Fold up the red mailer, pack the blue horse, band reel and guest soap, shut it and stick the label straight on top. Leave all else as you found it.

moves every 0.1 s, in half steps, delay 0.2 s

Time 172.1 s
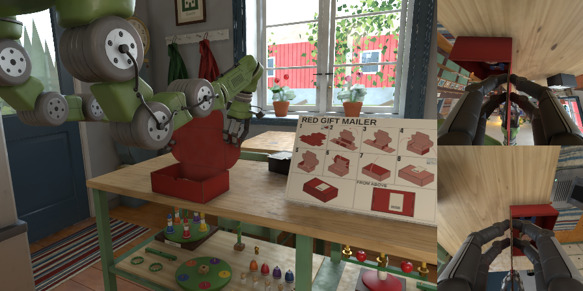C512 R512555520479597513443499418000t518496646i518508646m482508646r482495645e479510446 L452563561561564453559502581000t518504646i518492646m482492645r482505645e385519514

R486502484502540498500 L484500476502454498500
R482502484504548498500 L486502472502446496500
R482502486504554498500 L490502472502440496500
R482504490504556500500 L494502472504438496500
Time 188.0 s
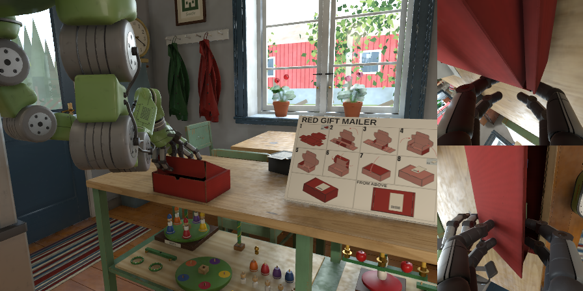C512 R456573528521592533450540423050t518467646i518533646m482533646r482467646e443541431 L472586560560580494438550560026t518521647i518479647m482478646r482521646e390535495

R486502478476500516500t500499500i500501500m500501500
R490502482472500518500t500500499i500501500m500501500r500500499
R494508488470500518500t500502500
R496512490470500520500t500502500i500497500m500497499r500503500
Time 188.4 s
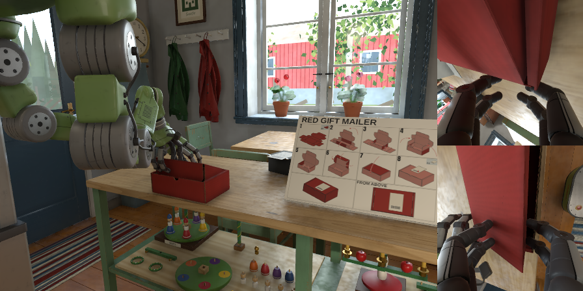C512 R453573524514596523448527419058t518462647i518536646m482537647r482462646e444536434 L472586560560580494438550560026t518521647i518479647m482478646r482521646e391535495

R496518490472500520500t500507499i500489498m500489498r500511499
R496526490478500516500t500508499i500488498m500488498r500513499
R496528490482500510500t500509499i500488498m500487498r500515499
R498522490490500506500t500508499i500487498m500487498r500514499
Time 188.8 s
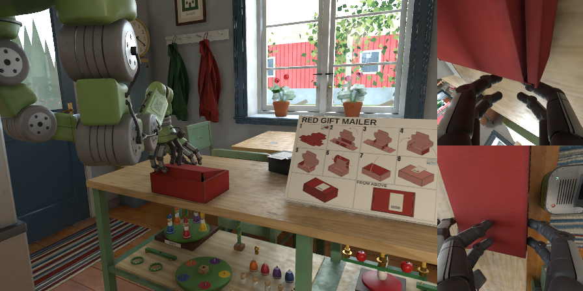C512 R452575523502600503446504416055t518463646i518535646m482535646r482460646e446529442 L472586560560580494438550560026t518521647i518479647m482478646r482521646e391535495

Rt500503500i500497500m500497500r500507500
Rt500497501i500509502m500508502r500494501
R496506492t500492502i500513502m500513502r500489502
Rt500491501
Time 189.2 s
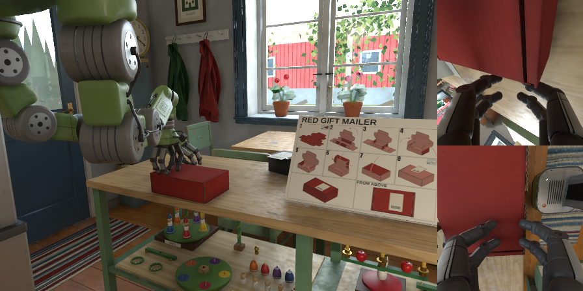C512 R452578522498600498446497416037t518470645i518523645m482524645r482474645e447528444 L472586560560580494438550560026t518521647i518479647m482478646r482521646e390535495

Rt500492501r500492501
Rt500496501i500499500m500499500r500498501 Lt500499500i500501500
R504484498502506496500t500507500i500493500m500492500r500504500 L494476506t500494500i500505500m500505500r500496500
R508450498508516488500t500511500i500490500m500490500 L486436520500500502500
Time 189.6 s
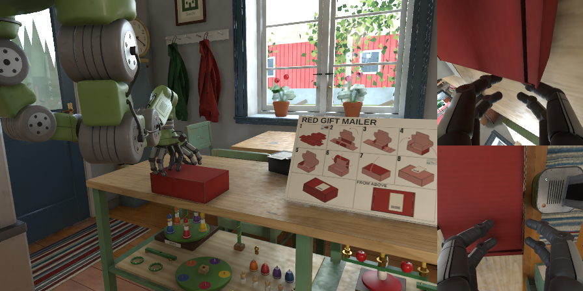C512 R452578522498600498446497416056t518464646i518535646m482536647r482467646e447528444 L472586560560580494438550560026t518521647i518479647m482478646r482521646e391535495

R518438510514526480500i500495500m500495500r500505500 L470412526500502512500i500505500m500505500
R530456526518532472500i500495500m500495500r500505500 L448414517498508526500t500499500i500501500m500501500r500499500
R543476541524532468500t500501500i500498500m500498500r500502500 L452436509496508526500t500493497i500510496m500510496r500491497
R551488551529530466500t500512496i500482495m500481495r500517495 L474472502t500499500i500502500m500502500r500498500
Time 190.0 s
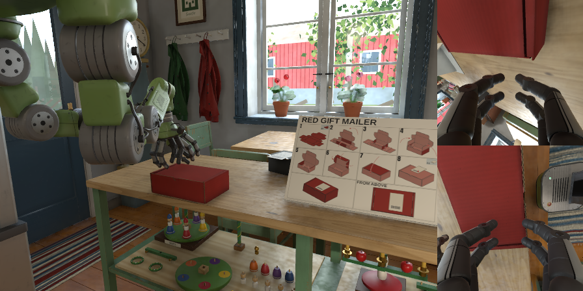C512 R454570524506600503437506422039t518473647i518528647m482528647r482470646e445525443 L469575564557582494437548561016t518515647i518483647m482483647r482517646e391529498

R553496553531524464500t500501500i500499500m500499500r500502500 Lt500495498i500507498m500506498r500494498
R553500551535518463500 L498502492500500502500t500503501i500497502m500497502r500502502
R549502547539512461500t500494502
R549502545539506457500
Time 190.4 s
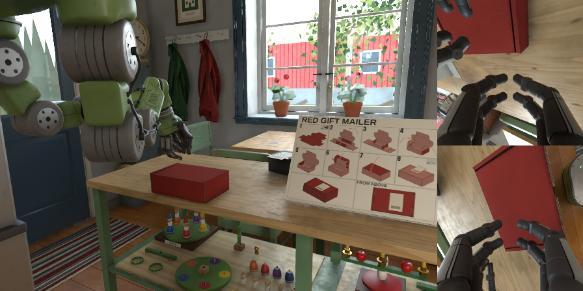C512 R465567535532593517427535441021t518481645i518518644m482517645r482481644e444529446 L463567566547588490434542562008t518512646i518488645m482487645r482513645e392520502

R549504545537500457500 L476500480500504512500
R549506547535494457500 L445502461496510530500
R551510547535486457500 L425504449493512544500
R549512545535480459500 L419504445493514548500
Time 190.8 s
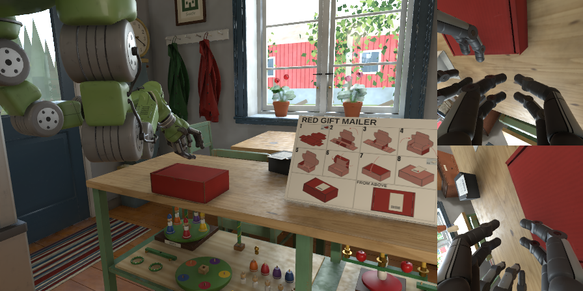C512 R477566546557574536439568459034t518475647i518525646m482525647r482475646e442538445 L461567565544589490433540563012t518514646i518486647m482485647r482515647e392520502

R536512529524482468500e514520504 L437502457495512538500e522480514
R516506510512488484500e512512510 L468502476e522490522
Re510502516 Le520494528
R500500496502498498500 L496502492498500502500
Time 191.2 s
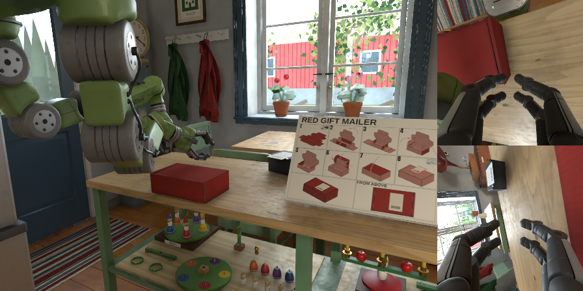C512 R487568556569547556464589471034t518475647i518525646m482525647r482475646e443545441 L446567557515598484430522568012t518514646i518486647m482485647r482515647e392515498

hold
R498502496 L496502492
B502497500
B507488500
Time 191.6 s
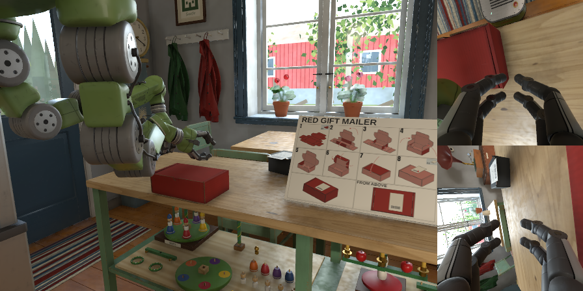C512 R487568557568544558467590472034t518475647i518525646m482525647r482475646e443547440 L445568556512598483429521568012t518514646i518486647m482485647r482515647e393515498

B513476500
B519464500
B525455500
B529448500
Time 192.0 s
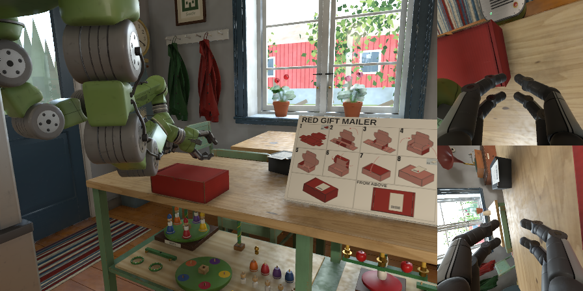C512 R491567557569543558467590472034t518475647i518525646m482525647r482475646e449547440 L449567556513598483430521568012t518514646i518486647m482485647r482515647e399515498

B531445499
B530445499
B528449500
B525455500
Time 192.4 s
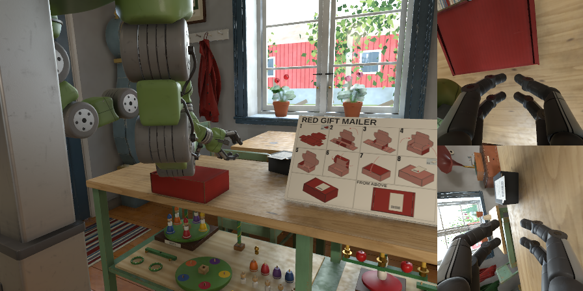C512 R521568555568544558466590472034t518475647i518525646m482525647r482475646e480547438 L479568555512598483430520568012t518514646i518486647m482485647r482515647e430515497

B521463500
B515473500
B509485500
hold
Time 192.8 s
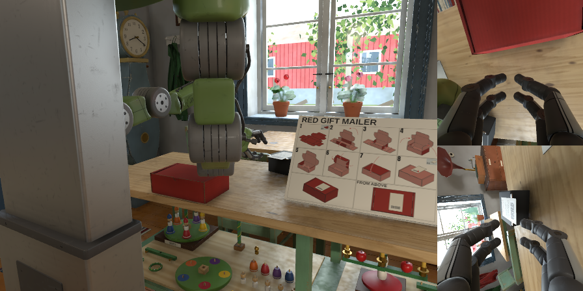C512 R540568554568544558466590472034t518475647i518525646m482525647r482475646e495547438 L498568554512598483429520568012t518514646i518486647m482485647r482515647e445515496

hold
L488500494
hold
hold
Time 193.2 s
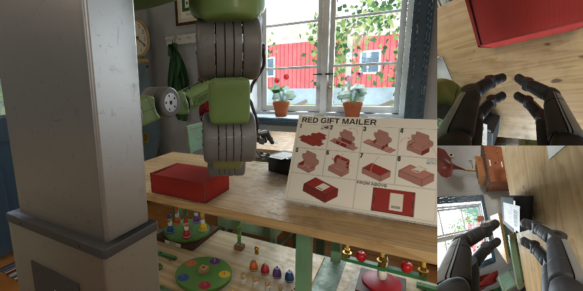C512 R544568554568544558466590472034t518475647i518525646m482525647r482475646e500547437 L502568554512598483430520568012t518514646i518486647m482485647r482515647e450515496

hold
hold
hold
hold
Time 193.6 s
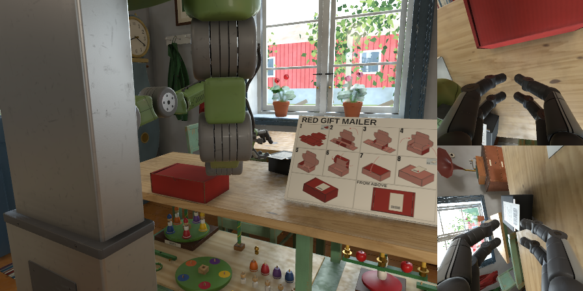C512 R544568555569544558466590472034t518475647i518525646m482525647r482475646e500547438 L502568554512598483430521568012t518514646i518486647m482485647r482515647e450515496

hold
R514542506508498492500t500502500i500498500m500498500r500502500
R532582518514498482500t500505500i500495500m500495500r500505500
R540576527516498480500
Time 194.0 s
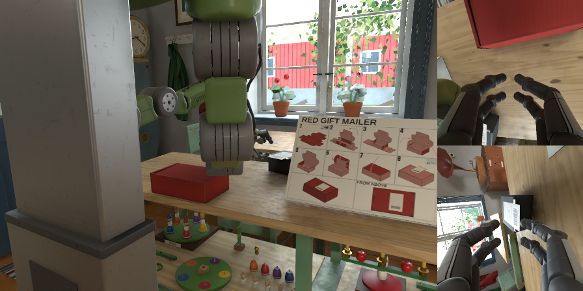C512 R544568555569543559467590473034t518475647i518525646m482525647r482475646e500548438 L501568554512598483430521568012t518514646i518486647m482485647r482515647e450515496

R540540529516498482500t500505500i500495500m500495500r500505500
R536516525510498488500t500505500i500495500m500495500r500505500
R526504516506498494500t500505500i500495500m500495500r500505500
R514496506t500505500i500495500m500495500r500505500
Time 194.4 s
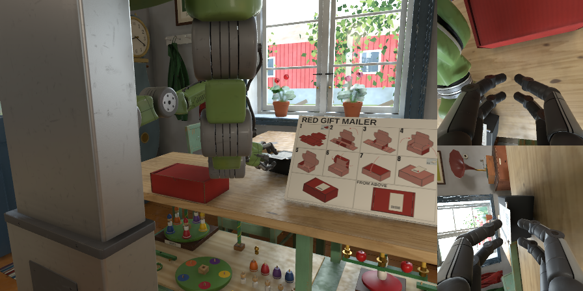C512 R552580561573528562479596481025t518480647i518521646m482520647r482479646e502550442 L502568554512598483430521568012t518514646i518486647m482485647r482515647e450515496

Rt500505500i500495500m500495500r500505500
Rt500505500i500495500m500495500r500505500
Rt500505500i500495500m500495500r500505500
Rt500505500i500495500m500495500r500505500
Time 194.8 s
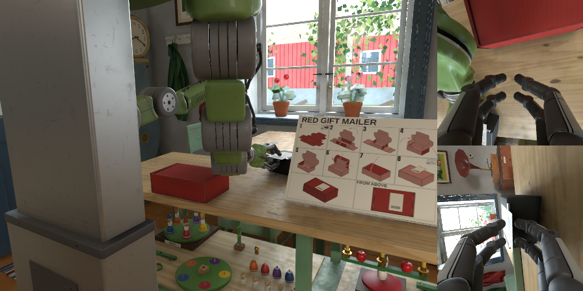C512 R555581564573525564481597484013t518486647i518515647m482515647r482485647e503549445 L501568554512598483430521568012t518514646i518486647m482485647r482515647e450515496

Rt500505500i500495500m500495500r500505500
Rt500505500i500495500m500495500r500505500
R500498492i500495500m500495500r500505500
Rt500504498i500493497m500493497r500506497
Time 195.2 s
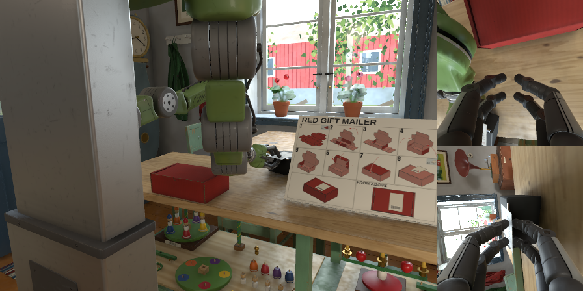C512 R555581564573525564481597484000t518493647i518509647m482509647r482491647e503549445 L502568554512598483430521568012t518514646i518486647m482485647r482515647e450515496

R500496494t500512493i500481490m500482490r500517490
R500482494498500502500t500520487i500472481m500472481r500527482
R498464492496500506500t500521487i500471481m500471481r500528482
R492438488490500512500i500472482m500472482
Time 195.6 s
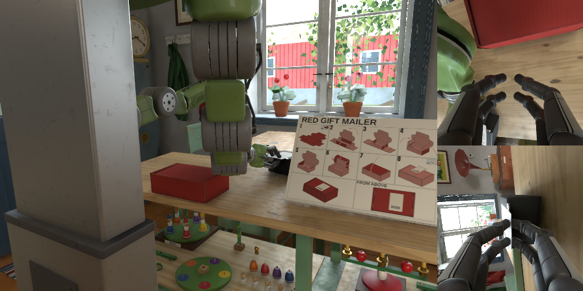C512 R555581564573525564481597484000t518494646i518506646m482506646r482494646e503549445 L501568554512598483430521568012t518514646i518486647m482485647r482515647e450515496

R486418484486500516500m500473483
R480414480482500520500
R474422474482500522500
R467446463486498516500
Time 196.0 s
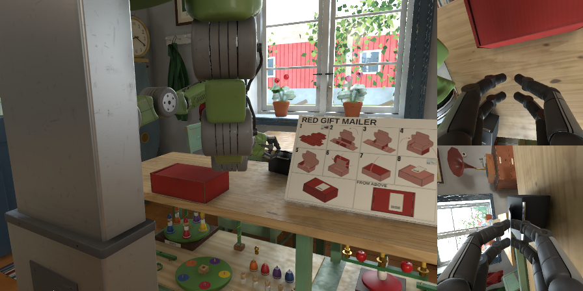C512 R554567562570537561472593476000t518496645i518506646m482505645r482495645e503543443 L501568554512598483430521568012t518514646i518486647m482485647r482515647e450515496

R461474449492494508500
R455490431496488504500
R449494415498484502500
R439496401500482500500
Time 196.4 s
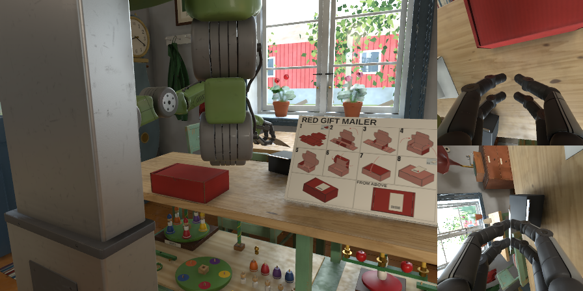C512 R547558556565548559465588467000t518496645i518506646m482505645r482495645e502542439 L502568554512598483430521568012t518514646i518486647m482485647r482515647e450515496

R434498389500478500500
R432502383498474500500
R436502387498476500500
R459502429500486500500
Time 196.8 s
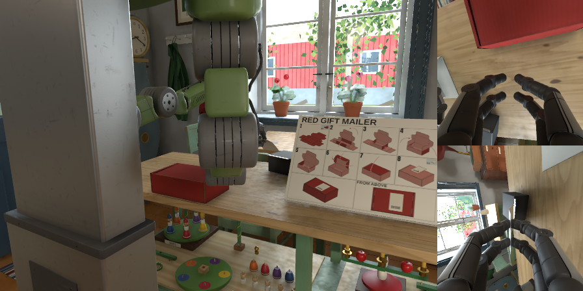C512 R535556537555549567469587462000t518496645i518506646m482505645r482495645e500549418 L501568554512598483430521568012t518514646i518486647m482485647r482515647e450515496

R484504472
hold
hold
hold
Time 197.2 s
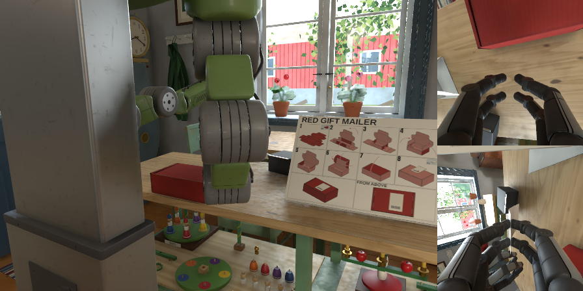C512 R526556521547550573473587458000t518496645i518506646m482505645r482495645e500551400 L502568553512598483430521568012t518514646i518486647m482485647r482515647e450515496

B495506500
B487515500
B478526500
B470536501
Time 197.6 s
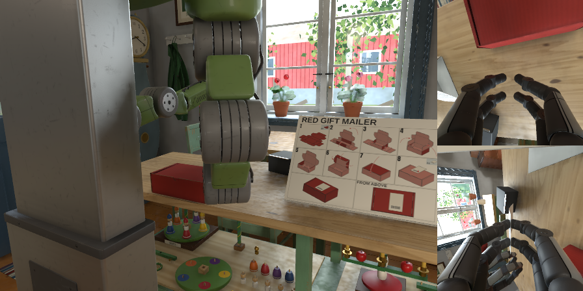C512 R526557522547550573473587458000t518496645i518506646m482505645r482495645e499551400 L501568554512598483430520568012t518514646i518486647m482485647r482515647e449515496

B465543501
B461548501
B460548501
B462546500
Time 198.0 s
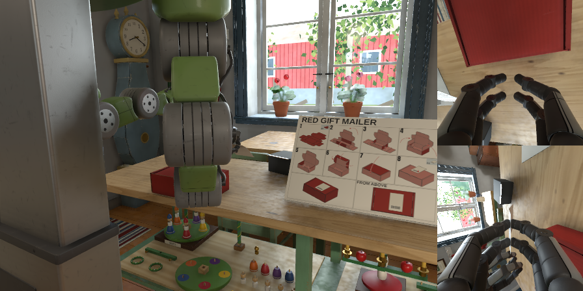C512 R504556518547550573473587458000t518496645i518506646m482505645r482495645e474551397 L479568550512598483429520568012t518514646i518486647m482485647r482515647e423515492

B465541500
B471535500
B479526501
B488515501
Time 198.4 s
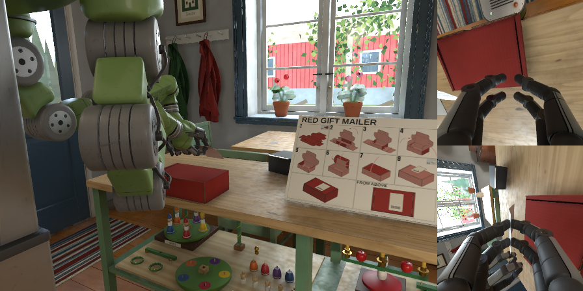C512 R481556516547550573474587458000t518496645i518506646m482505645r482495645e456551394 L456568547513598483429521568012t518514646i518486647m482485647r482515647e405515490

hold
R508504496500498502500
hold
hold
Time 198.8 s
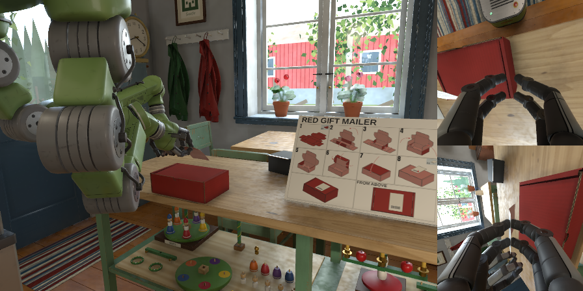C512 R471556514547550573474587458000t518496645i518506646m482505645r482495645e446551393 L446568546513598483429521568012t518514646i518486647m482485647r482515647e396515489

hold
R488498496
hold
hold
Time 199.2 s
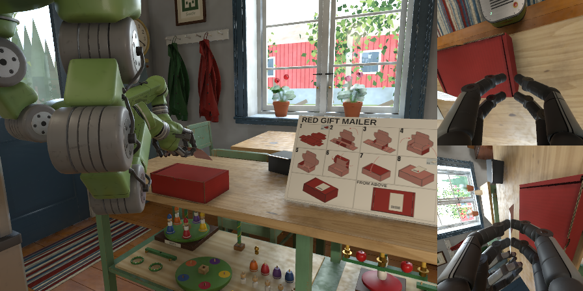C512 R473556514546550573473587458000t518496645i518506646m482505645r482495645e447551392 L448568546512598483429520568012t518514646i518486647m482485647r482515647e396515488

hold
hold
R496526498i500472482r500526484 L538500475
R492552500 L577502455500500498500
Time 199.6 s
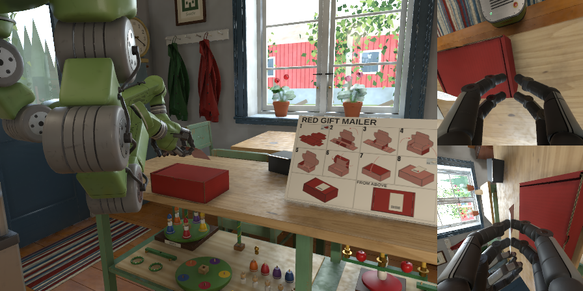C512 R472556514546550573473587458000t518496645i518506646m482505645r482495645e446551393 L447568546512598483429521568012t518514646i518486647m482485647r482515647e396515489

R494560498500500502500 L587504445496500496500
R496554494498500504500 L581508443492500492500
R494548492492500504500e500502520 L573510447492500490500e548498515
R492542490490500506500e500500524 L565512451494500492500e546508515
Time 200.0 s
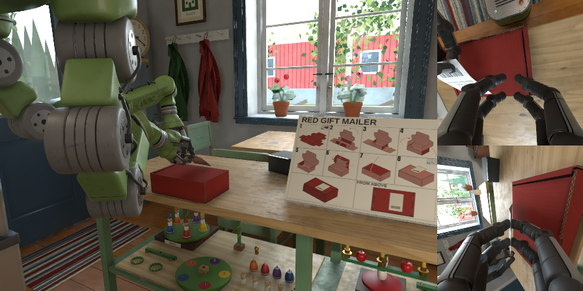C512 R471566515546551573472586457000t518496645i518506646m482505645r482495645e447553391 L463568539514597481430523567012t518514646i518486647m482485647r482515647e404514487

R494526492e500498524 L557514453496500494500e544508513
R496510494e500498522 L549516457496500494500e542502513
L528512470
R496502496498500500500
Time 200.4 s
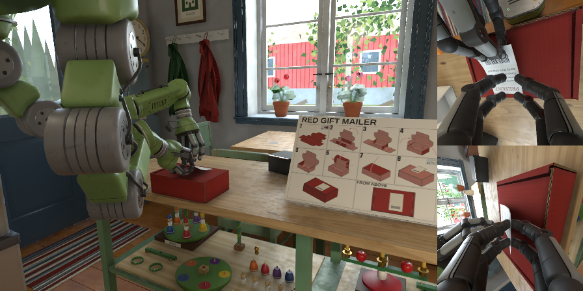C512 R471573514544556570470583453000t518496645i518506646m482505645r482495645e447553391 L477571529518596477431529566012t518514646i518486647m482485647r482515647e410517485

hold
R496500498 L492500494
hold
hold
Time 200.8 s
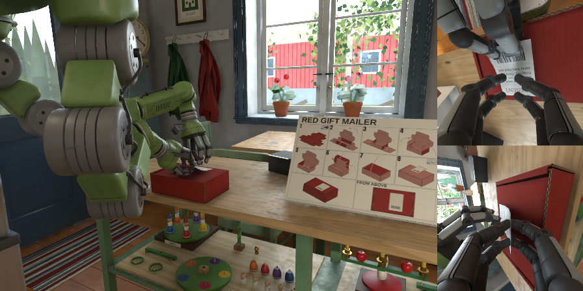C512 R471573513544556570470583453000t518496645i518506646m482505645r482495645e447552391 L480572527520595476431531566012t518514646i518486647m482485647r482515647e411517485

hold
R496500496 L492500494
hold
hold
hold
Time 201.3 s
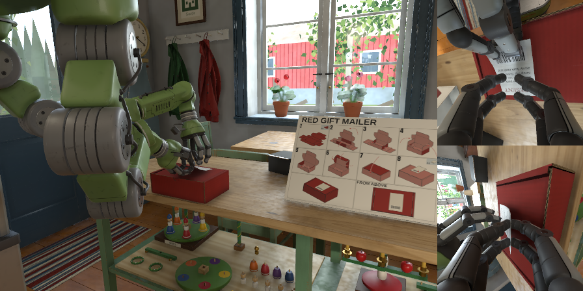C512 R470573513544556570470583453000t518496645i518506646m482505645r482495645e447552391 L480572528520595476431531566012t518514646i518486647m482485647r482515647e411517485

Rt500510495i500484492m500486493r500514493 L496518490
Rt500499500i500499500m500499500r500501500 L496532486500498500500
Ri500501500m500501500r500499500 L494536484
Rt500499500i500502500m500501500r500499500 L494530488t500501501
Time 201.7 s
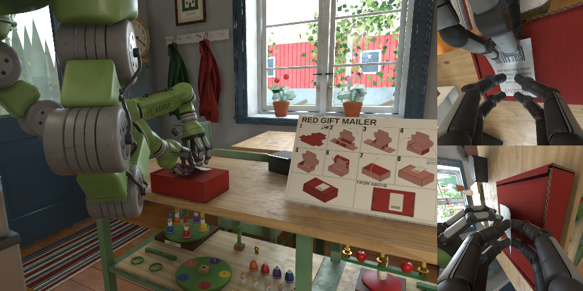C512 R470573513544556570470583453000t518495646i518506646m482505646r482494645e447552391 L480575527520595476431531566012t518514646i518486647m482485647r482515647e411518485

Rt500499499m500501499r500499499 L494524490t500503502
Rt500497500i500500499m500501499r500498499
Rt500491500i500505498m500509499r500491499 Lt500506503r500504502
Rt500490501i500508498m500511500r500489500 Lt500507503r500505503
